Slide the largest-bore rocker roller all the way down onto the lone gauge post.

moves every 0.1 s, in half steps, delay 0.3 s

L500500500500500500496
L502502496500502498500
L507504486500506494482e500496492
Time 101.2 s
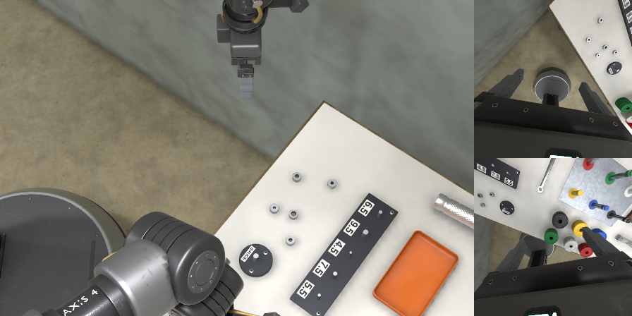C563 R486755309500600500501500400110e438668275 L498765428500600500501500400110e461682474

L516514463498510490500e501488470
L527524439497512488483e503494446
L534536420497514486500e508512427
R500500498 L538542410497514486481
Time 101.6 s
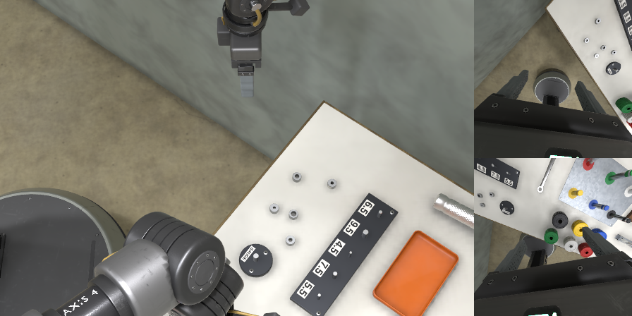C563 R486755309500600500501500400110e438668275 L500765426503600500499500400092e461682473

L540548412497514486500
L538554414497514484481
L538558416497516484500
L536562418497516484489
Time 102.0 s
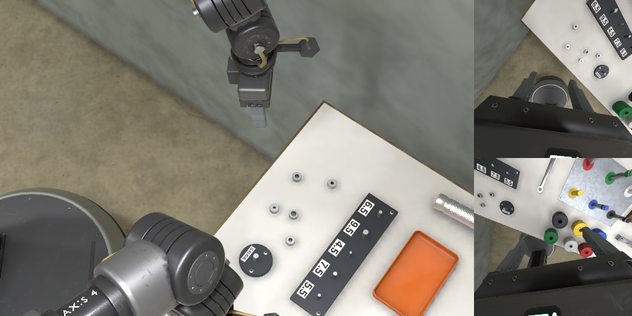C563 R486755309500600500501500400110e438668275 L506773409511599497489499401059e462684460

L534568422497514484500
L530576428497514484500
L525578443497514484500
L520578457497514484500
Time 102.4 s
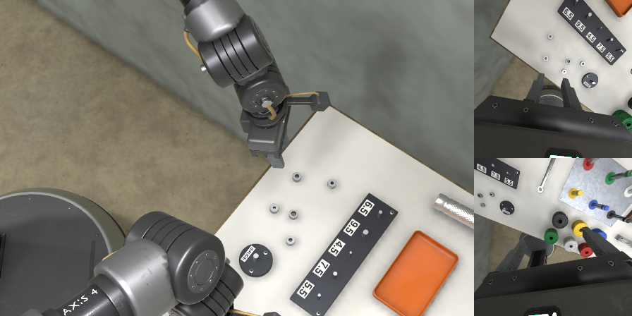C563 R486755309500600500501500400110e438668275 L514785393520598494478499402034e463694443

L515566475497512486500e493564488
L507552486498510490500e496554500
L504534498
L502518500
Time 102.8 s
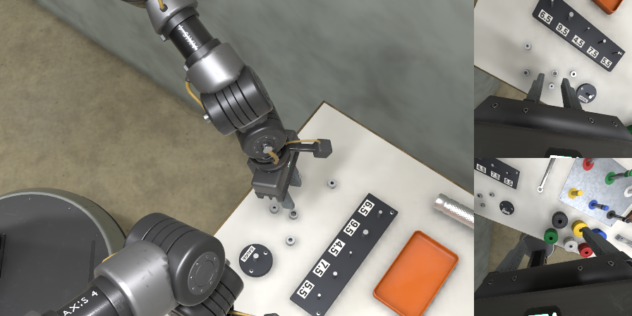C563 R486755309500600500501500400110e438668275 L519800382529595490469500405034e460708432

hold
hold
hold
hold
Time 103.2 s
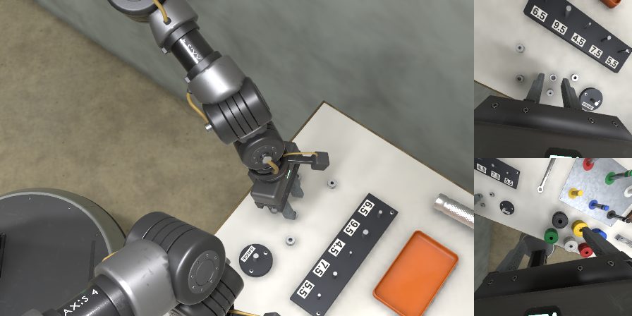C563 R486755309500600500501500400110e438668275 L520806381532594489466500406034e460716431

hold
L496502504
L492508506
L490520508
L490532506
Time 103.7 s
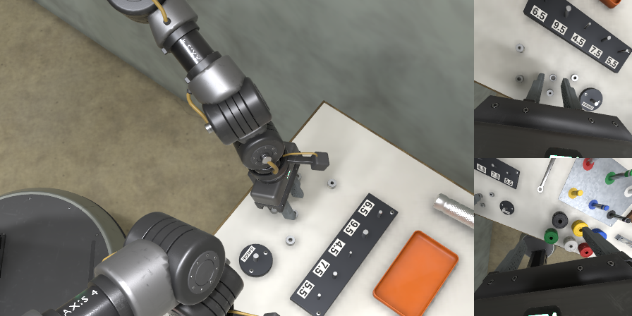C563 R486755309500600500501500400110e438668275 L520806381532594489466500406034e460716431

L496534506
L498528504e496530504
L500516500
L500508500
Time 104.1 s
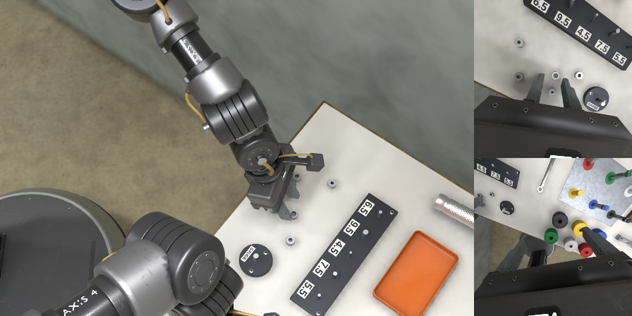C563 R486755309500600500501500400110e438668275 L518811382532594488466500406034e460718433

L500502500
hold
hold
L500498500500500500466
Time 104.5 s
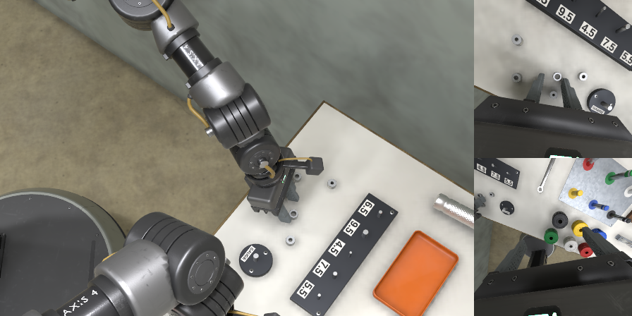C563 R486755309500600500501500400110e438668275 L518814382532594489466500406034e459723433

hold
hold
hold
hold
hold
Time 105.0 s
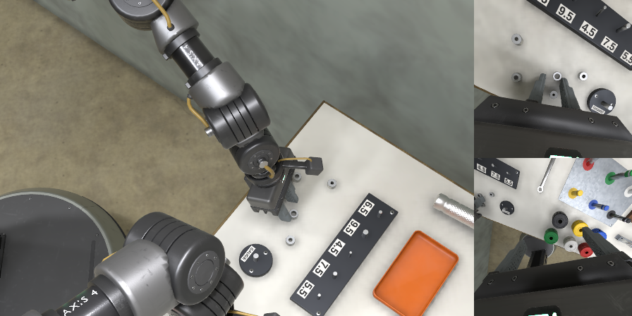C563 R486755309500600500501500400110e438668275 L518814382532594489466500406021e459723433

hold
L500502500
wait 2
L500494500
L502486500500500500534
L508472498
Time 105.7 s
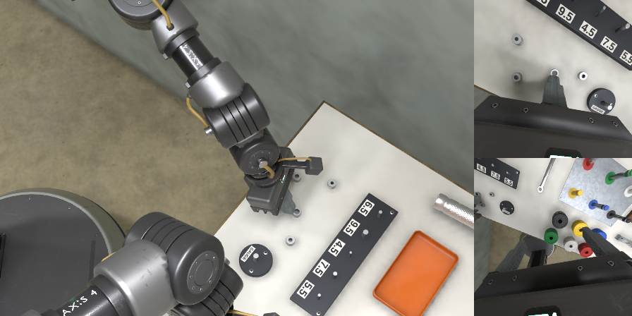C563 R486755309500600500501500400110e438668275 L518814382532594489466500406000e459723433

L512462495
L516466493
L518478491
L514492491
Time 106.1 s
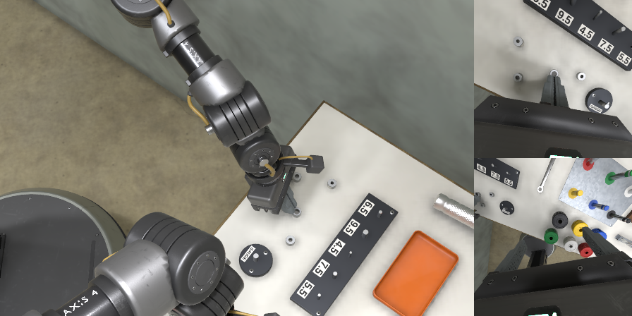C563 R486755309500600500501500400110e438668275 L519811382532594489466500406009e460721433

hold
L502500500
hold
hold
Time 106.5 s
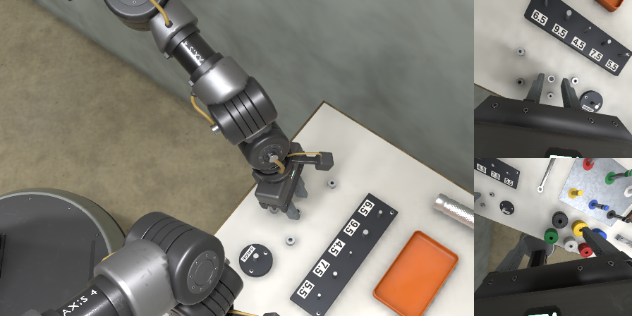C563 R486755309500600500501500400110e438668275 L522806381532594489466500406034e459719429

hold
hold
L500504500
L500512500
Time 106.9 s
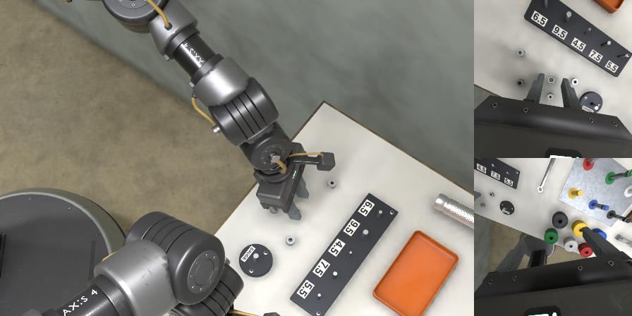C563 R486755309500600500501500400110e438668275 L522806381532594489466500406034e459719429

L500524500
L502532502
L500534502
L500528500
L500516498
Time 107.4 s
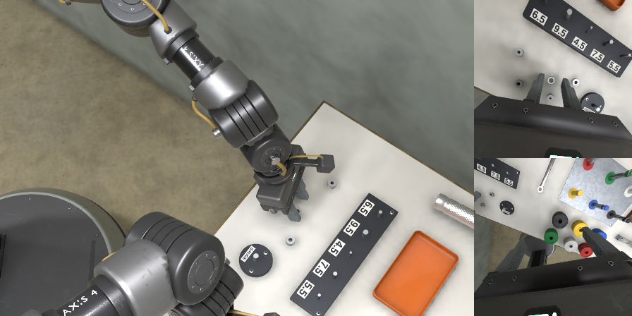C563 R486755309500600500501500400110e438668275 L522809381532594489466500406034e458721428

L500508500
hold
hold
hold
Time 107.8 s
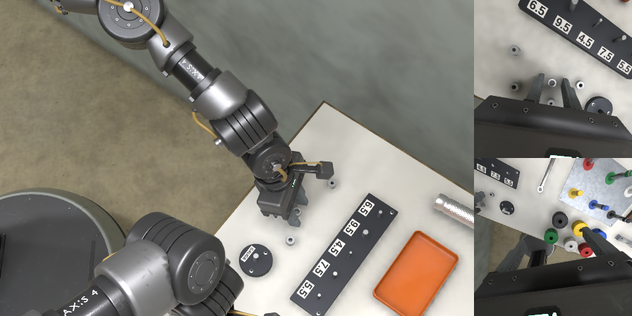C563 R486755309500600500501500400110e438668275 L522814381532594489466500406034e456726425

L500498500500500500466
hold
hold
hold
hold
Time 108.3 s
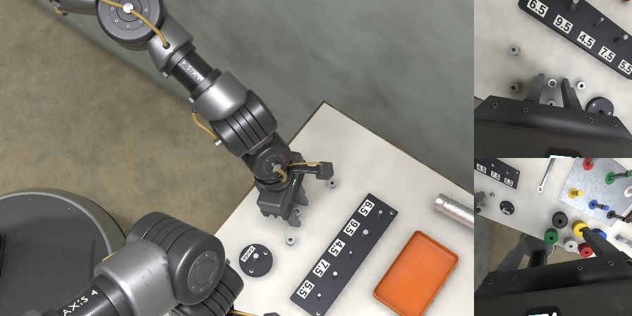C563 R486755309500600500501500400110e438668275 L522815381532594489466500406034e456726425

hold
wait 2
L498494500
L498484498
L492464490
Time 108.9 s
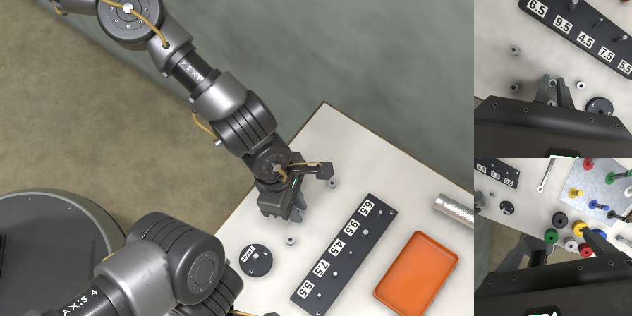C563 R486755309500600500501500400110e438668275 L522815381532594489466500406016e456726425

L481446477
L462440456e506448498
L449444438
L440462429
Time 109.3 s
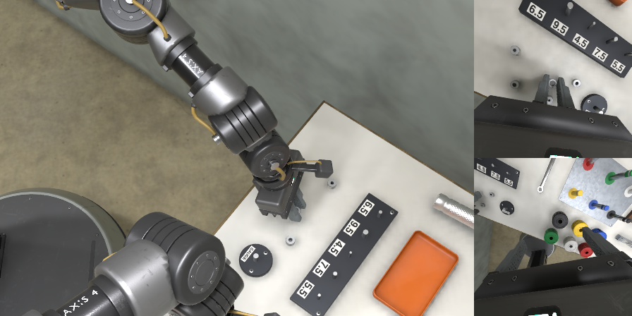C563 R486755309500600500501500400110e438668275 L521810379532594489466500406016e457723427

L440478429
L449496438
L460506452e482518467
L474512469e487528481
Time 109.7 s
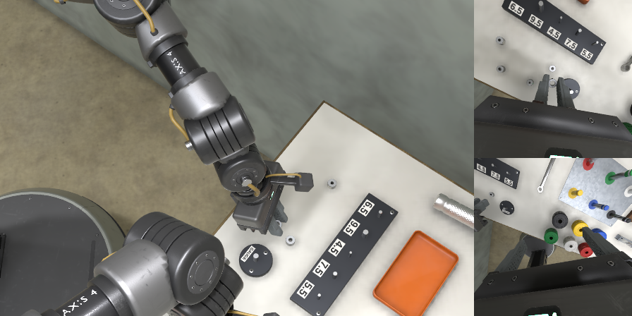C563 R486755309500600500501500400110e438668275 L511800367532594488466500406016e457715424

L487512485e492530492
L496508496
L498504500
hold
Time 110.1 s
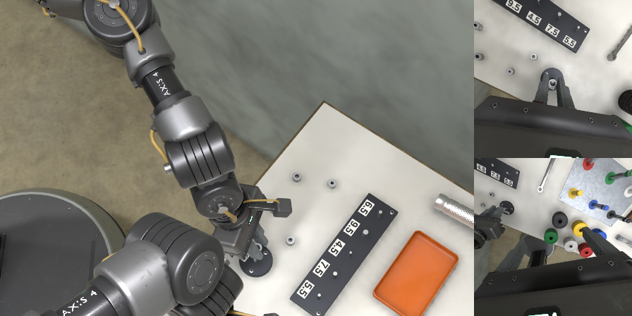C563 R486755309500600500501500400110e438669275 L504801358532594489466500406016e454717417

L500500500
hold
hold
hold
L500502500
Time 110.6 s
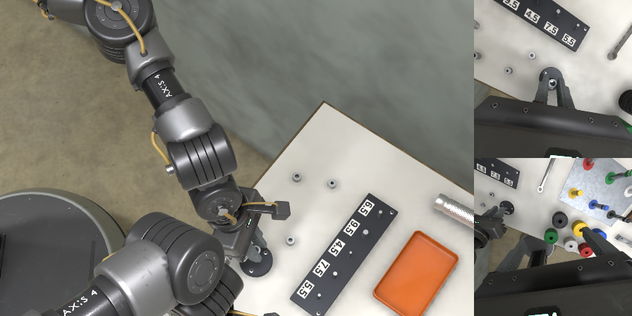C563 R486755309500600500501500400110e438669275 L504802358532594489466500406016e453720417

L500506500
L498510500
L500512502e498518504
L500512502e496522508
L500512502e496520504
L500510500e496516500
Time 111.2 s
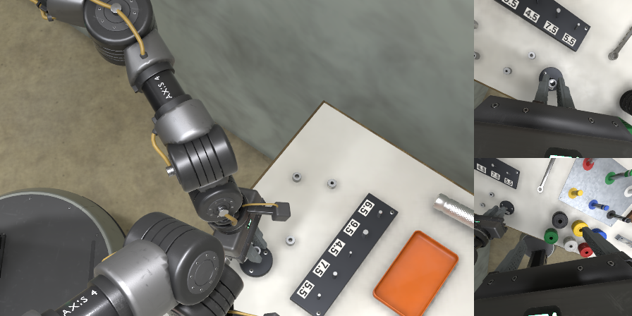C563 R486755309500600500501500400110e438668275 L504803358532594489466500406016e453720416

L498512498
L500508498
L500506500
L500506500
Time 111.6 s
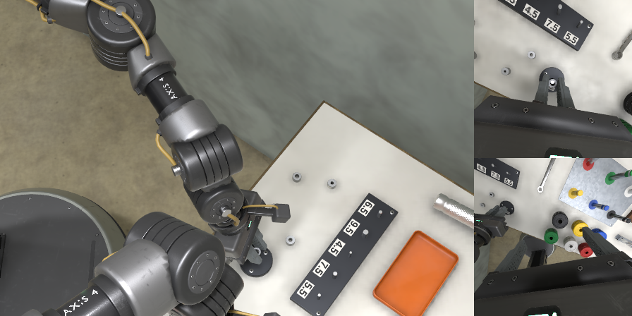C563 R486755309500600500501500400110e438668275 L504806358532594489466500406016e452724417

L500506502e498514506
L500506500
L500508500
L500508500
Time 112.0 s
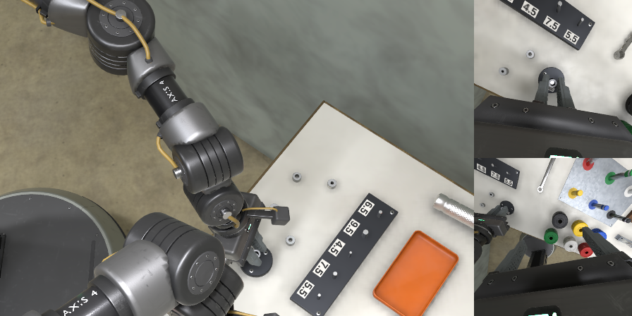C563 R486755309500600500501500400110e438668275 L504808358532594489466500406016e452726416

L498508500
L500508500e496518506
L500510500
L500512500
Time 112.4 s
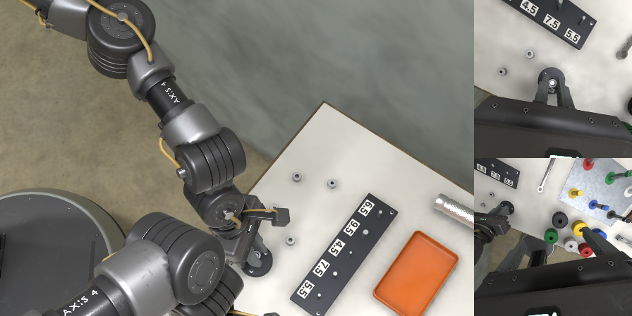C563 R486755309500600500501500400110e438668275 L504809358532594489466500406016e451728416

L500510500
L500508500
L500506500e498512506
L500504500
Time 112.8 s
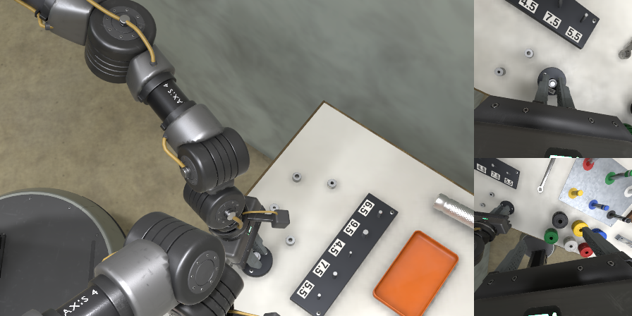C563 R486755309500600500501500400110e438668275 L504811358532594489466500406016e450731416

hold
hold
hold
L500502500500500500518
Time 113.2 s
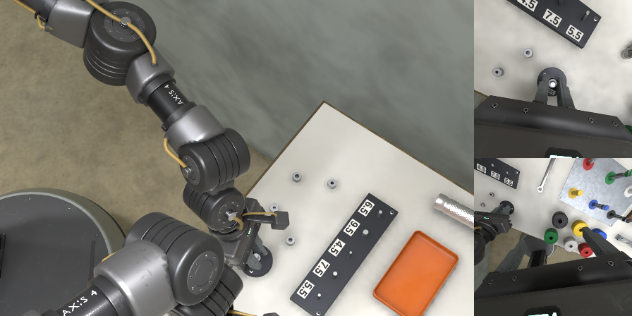C563 R486755309500600500501500400110e438668275 L504812358532594488466500406016e450732416

hold
hold
L500502500
hold
hold
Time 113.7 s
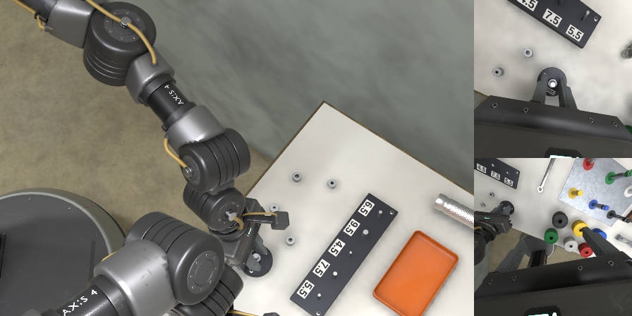C563 R486755309500600500501500400110e438668275 L504812358532594489466500406028e450732416

L500496502
L500486500
L500462500
L498430500
L500408500
L500400500
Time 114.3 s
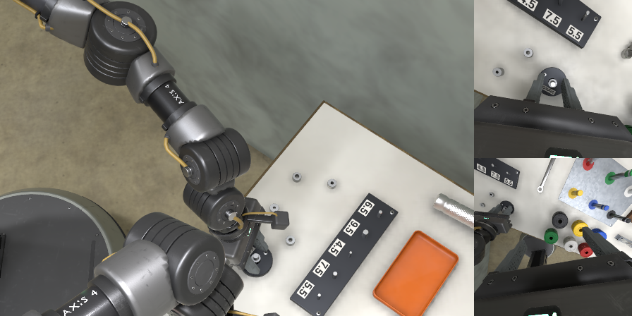C563 R486755309500600500501500400110e438668275 L504812358532594489466500406034e450732417

L500416502500500500500
L500444502
L500474500
hold
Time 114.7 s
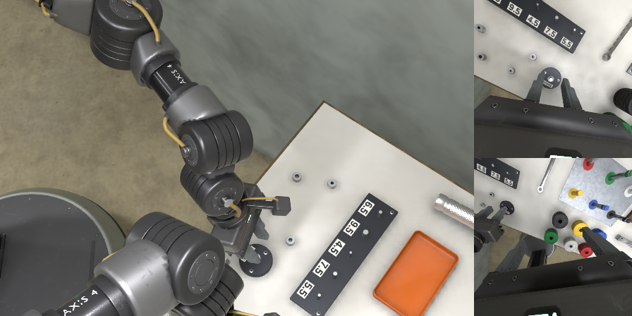C563 R486755309500600500501500400110e438668275 L504795358532594488466500406034e454724419

hold
hold
hold
hold
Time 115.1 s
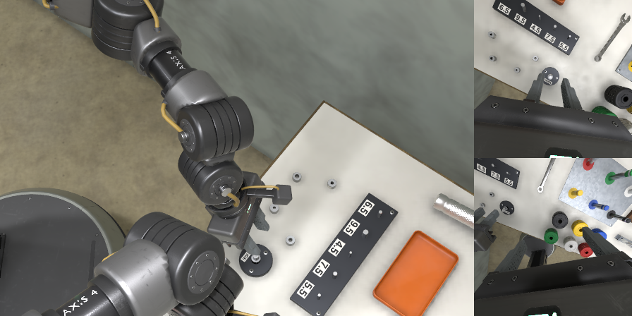C563 R486755309500600500501500400110e438668275 L504788358532594488466500406034e455720420

hold
hold
hold
hold
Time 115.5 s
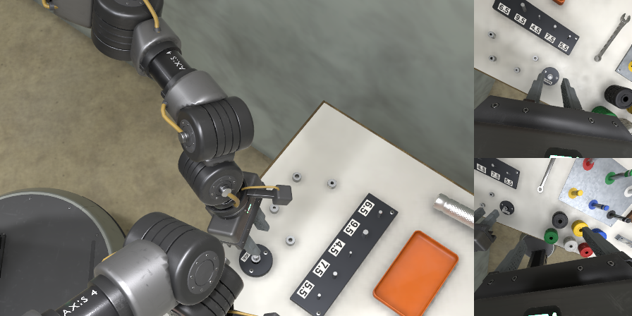C563 R486755309500600500501500400110e438668275 L504788358532594488466500406034e455720419

hold
hold
hold
hold
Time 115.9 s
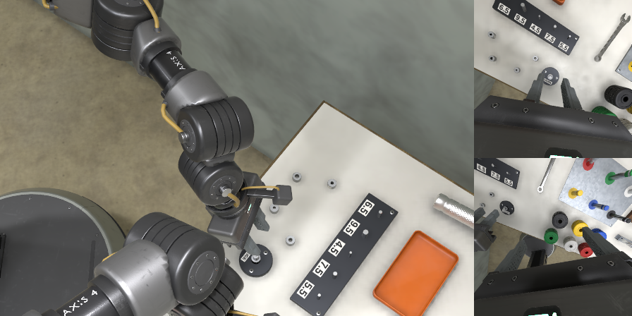C563 R486755309500600500501500400110e438668275 L504788358532594488466500406034e455720419

done
